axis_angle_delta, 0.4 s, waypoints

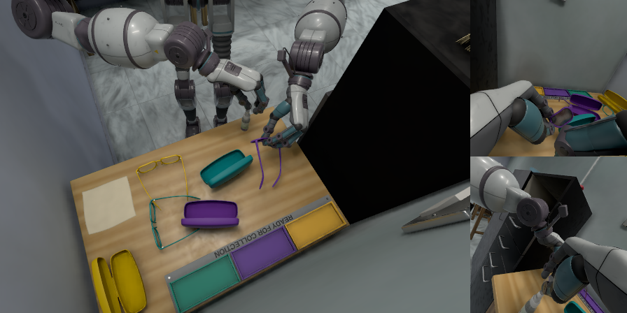R 462 137 137, 18 33 -93, 43 82 37, 6, tips 21 42 152, 33 66 154, 8 71 154. L 564 172 106, 30 -65 -70, -92 -38 -4, 0, tips 21 -47 152, 33 -64 155, 9 -65 154. Base. Camera 908 -6 743, -42 10 -90, 11 99 6

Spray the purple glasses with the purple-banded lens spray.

right position: -0.1 -0.1 -1.7; rotation: 0.74 -0.68 0.01 0.5; gripper: 0.0; thumb: 0.0 1.5 -0.5; index: -0.1 -0.4 -0.1; middle: 0.0 -1.0 -0.5
left position: 0.0 0.0 0.0; thumb: 0.3 -2.5 -1.0; index: -0.3 1.4 -0.6; middle: -0.1 1.1 -0.5
base: 0.0 0.0 0.0
